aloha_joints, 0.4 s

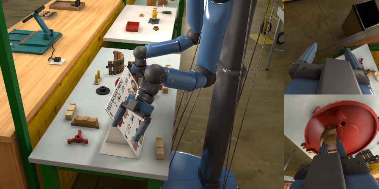R joints -8 -16 99 -14 -88 -66, 311 -239 857, -6 -25 -97, 97 -26 0, 31. L joints 36 -2 119 0 -80 8, 449 483 1076, 48 35 -80, 67 -73 8, 94. Torso joints 845. Base. Camera 509 1342 1761, -11 -84 -53, -99 11 3
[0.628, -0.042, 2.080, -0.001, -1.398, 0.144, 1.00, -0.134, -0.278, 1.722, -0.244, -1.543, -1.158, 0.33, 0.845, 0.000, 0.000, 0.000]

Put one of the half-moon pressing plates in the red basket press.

[0.628, -0.042, 2.080, 0.000, -1.398, 0.144, 1.00, -0.135, -0.279, 1.722, -0.244, -1.541, -1.157, 0.48, 0.845, 0.000, 0.000, 0.000]
